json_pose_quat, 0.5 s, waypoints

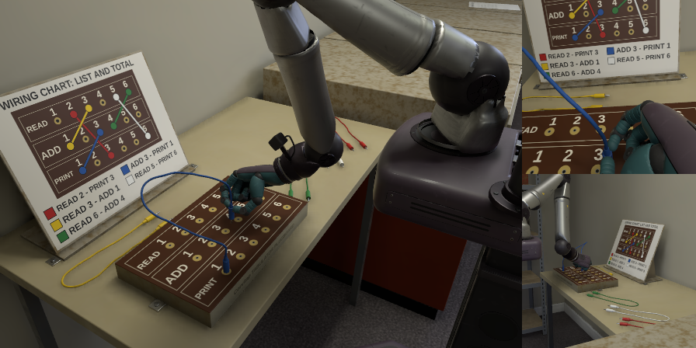R 429 158 80, 19 65 -74, 96 -27 0, 1, tips 18 35 107, 19 58 108, 7 45 63, -10 44 56, -22 42 50. Base. Camera 4 734 612, 44 -73 -52, -85 -52 0
{"arm": {"position": [0.429, 0.158, 0.080], "rotation": [0.216, -0.744, -0.563, -0.288], "gripper": 0.001, "thumb": [0.018, 0.035, 0.107], "index": [0.019, 0.058, 0.108], "middle": [0.007, 0.045, 0.063], "ring": [-0.010, 0.044, 0.056], "little": [-0.022, 0.042, 0.050]}, "base": [0.000, 0.000, 0.000]}

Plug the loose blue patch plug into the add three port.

{"arm": {"position": [0.430, 0.160, 0.077], "rotation": [0.213, -0.746, -0.564, -0.283], "gripper": 0.000, "thumb": [0.019, 0.043, 0.103], "index": [0.020, 0.051, 0.103], "ring": [-0.011, 0.043, 0.056]}}
